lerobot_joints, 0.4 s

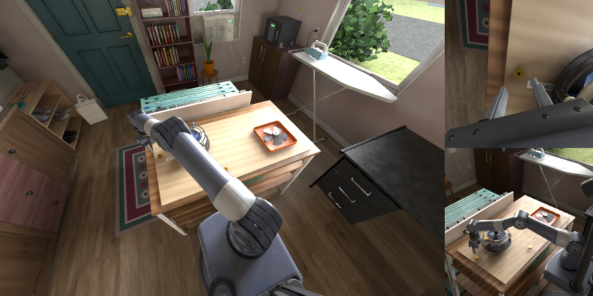R joints -26 76 28 0 76 0, 658 291 110, -1 0 -100, 44 -90 0, 45. Torso joints 578. Base. Head -22 52. Camera 12 127 796, 57 -23 -79, -37 -93 0
{"j1.pos": -25.9, "j2.pos": 76.3, "j3.pos": 28.3, "j4.pos": 0.2, "j5.pos": 75.6, "j6.pos": -0.1, "grip.pos": 41, "t1.pos": 577.9, "forward.pos": 0.0, "left.pos": 0.0, "turn_left.pos": 0.0, "pan.pos": -21.9, "tilt.pos": 52.0}

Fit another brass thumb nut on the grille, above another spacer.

{"j1.pos": -25.9, "j2.pos": 81.0, "j3.pos": 27.6, "j4.pos": 0.2, "j5.pos": 71.5, "j6.pos": 0.1, "grip.pos": 41, "t1.pos": 577.9, "forward.pos": 0.0, "left.pos": 0.0, "turn_left.pos": 0.0, "pan.pos": -21.8, "tilt.pos": 51.8}
